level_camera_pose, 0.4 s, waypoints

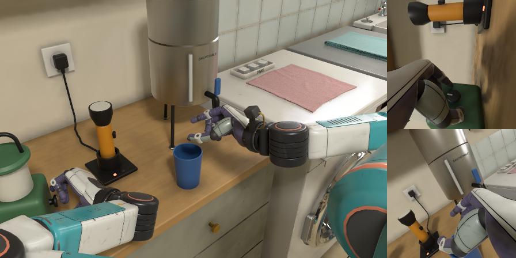R 3 412 657, -93 36 12, 8 -11 99, 26, tips 15 17 122, 15 78 123, 7 37 87, -8 31 78, -18 32 70. L -292 520 539, -88 48 -1, 26 47 -84, 23, tips 15 -17 122, 15 -77 123, 6 -34 84, -8 -31 78, -18 -32 69. Camera 581, 0 53 85, 100 0 0
R501603414407536512508489599026t500500500i500500500m500500500r500500500l500500500 L427630385412548499526547416023t500500500i500500500m500500500r500500500l500500500

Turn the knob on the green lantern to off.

Rr500500499l501500500 L433627388412548499526547416024t500499501m500498503r500500499l500499502
